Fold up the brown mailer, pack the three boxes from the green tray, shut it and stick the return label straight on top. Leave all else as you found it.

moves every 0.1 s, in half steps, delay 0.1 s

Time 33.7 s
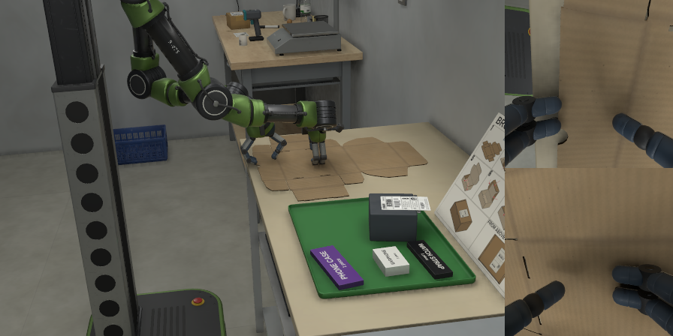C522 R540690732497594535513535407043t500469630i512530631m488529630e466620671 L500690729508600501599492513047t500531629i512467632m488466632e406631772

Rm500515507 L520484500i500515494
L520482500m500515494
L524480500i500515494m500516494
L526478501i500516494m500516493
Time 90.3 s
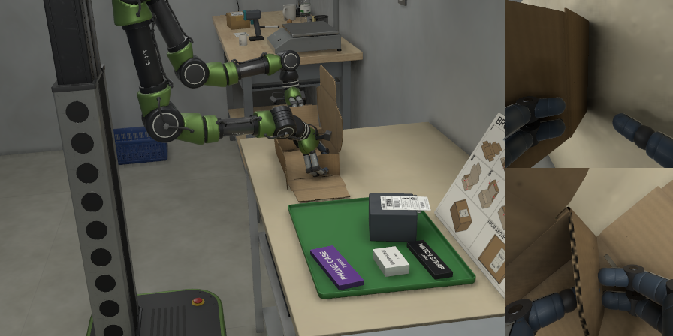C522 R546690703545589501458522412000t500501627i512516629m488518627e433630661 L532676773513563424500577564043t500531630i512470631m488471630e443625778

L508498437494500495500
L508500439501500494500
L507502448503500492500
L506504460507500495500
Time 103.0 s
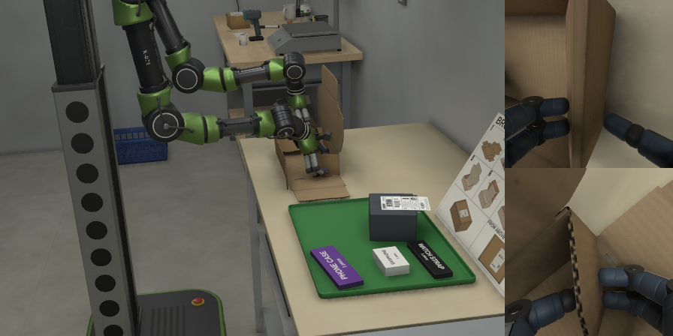C522 R546690703545589501458523412000t500501627i512516629m488518626e433630661 L534679754513590458494543590030t500522629i512474631m488476632e442626767

L501486514i500503499m500505498
L501492508496500500500
L502498502
Li500502500
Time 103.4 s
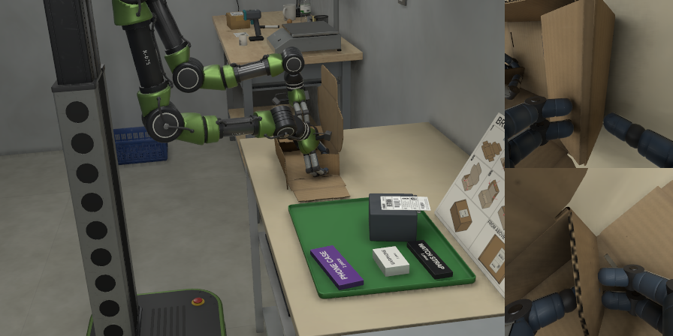C522 R546690703545589501458522412000t500501627i512516629m488518626e433630661 L533676757513585448495553585027t500522629i512477630m488480630e442626769

Lm500499500
hold
Li500502500
hold
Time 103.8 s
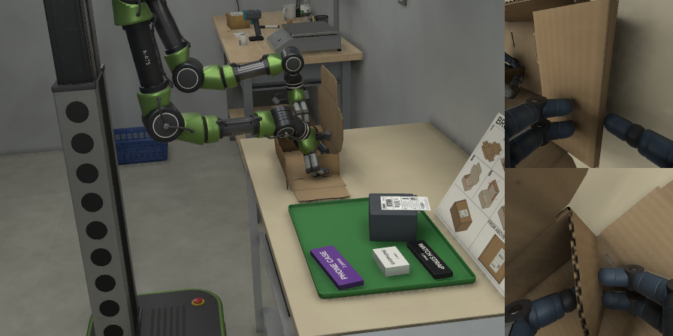C522 R546690703545589501458522412000t500501627i512516629m488518626e433630661 L533676757513584448496553585027t500523629i512477631m488480630e441626769

Lt500500501i500502500
L502502498
Lt500499501
Lt500499500
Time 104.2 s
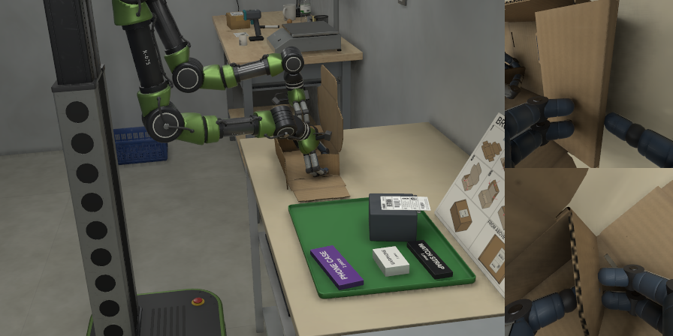C522 R546690703545589501458522412000t500501627i512516629m488518626e433630661 L533676757513584448496553585027t500523630i512478631m488479630e441626769

hold
hold
L502506498
L502510498t500499499
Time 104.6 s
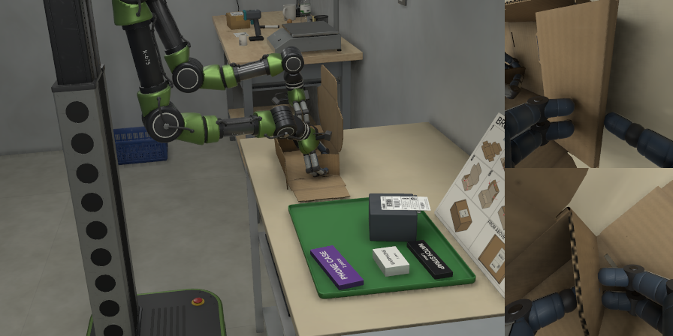C522 R546690703545589501458522412000t500501627i512516629m488518626e433630661 L533676757513584448496553585026t500523630i512478631m488479630e441626769

L502516498
L502520498
L502524498
L502528498m500499501
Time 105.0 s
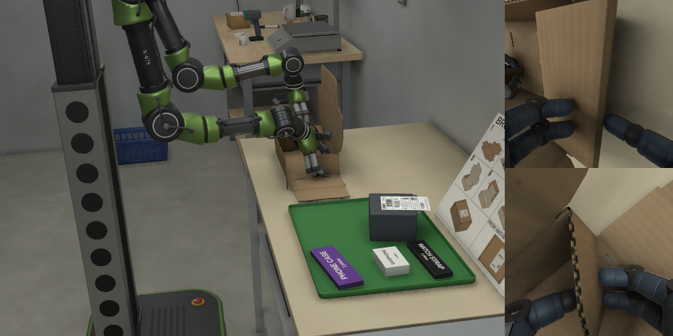C522 R546690703545589501458522412000t500501627i512516629m488518627e433630661 L533676757513584448496553585027t500522629i512477629m488479630e441626769

L502532498i500504502
L502534498t500498499i500501502m500501501
R492540503 L502536498t500496499i500502502m500503501
Lt500497499m500503501
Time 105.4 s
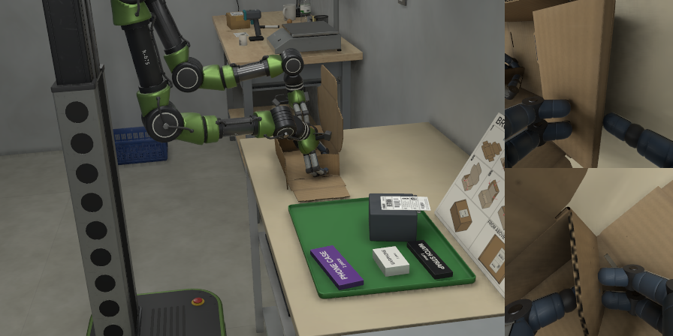C522 R546690703546589501459523412000t500501627i512516629m488518627e434630661 L534677757514584447496554584028t500521629i512475628m488477629e442626769

L502536498
hold
L500538496
L500538496
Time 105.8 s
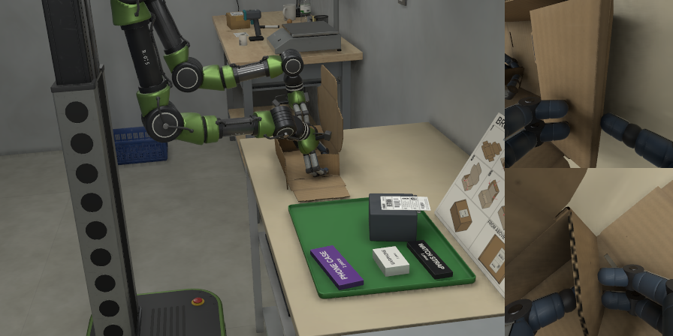C522 R546690703546589501459523412000t500501627i512516629m488518627e434630661 L534678757514583447497554584027t500519628i512473626m488476627e442626769

hold
L500538496
hold
L500540496
hold
hold
R492542503
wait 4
L500540496
hold
hold
L501540494
hold
hold
L501540492
hold
hold
hold
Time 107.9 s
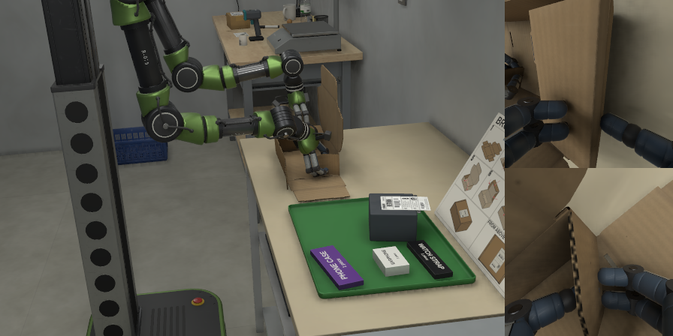C522 R546690703546589501459523412000t500501627i512516629m488518627e434630661 L534678757514583446497555584027t500519628i512473625m488475626e442626769

hold
hold
hold
L501542494
hold
hold
L501540494
hold
L501540492
hold
hold
L501542490
hold
L501540490
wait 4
L501536492
L501534490
L501532488
L502532484
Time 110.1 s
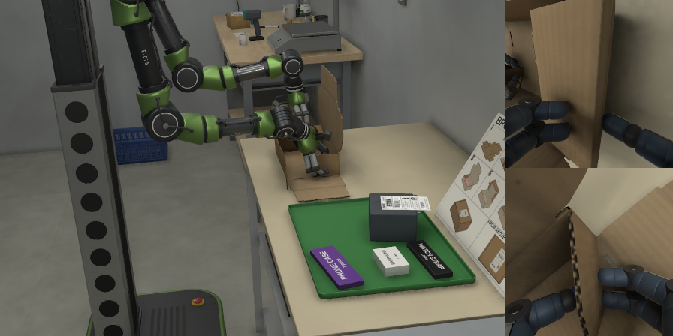C522 R546690703546589501458523412000t500501627i512516629m488518627e434630661 L534678757514583447496554584027t500520628i512474625m488477626e442626769

L502532482
L504532482
L504532480
L504534480
